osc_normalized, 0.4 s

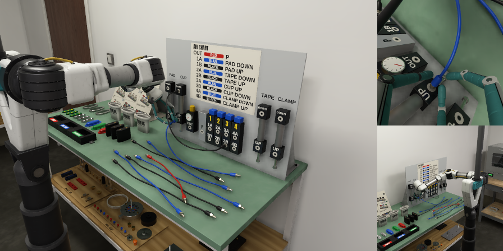R 709 60 127, 42 -37 -83, -3 91 -42, 25, tips 0 -22 199, 15 12 198, -12 11 198. Base. Camera -223 -933 668, 67 63 -38, 69 -72 1

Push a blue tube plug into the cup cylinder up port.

[-0.070, 0.010, -0.020, -0.012, 0.175, -0.098, 0.78, 0.000, 0.030, -0.001, -0.023, -0.023, 0.007, 0.019, -0.021, 0.004, 0.000, 0.000, 0.000]
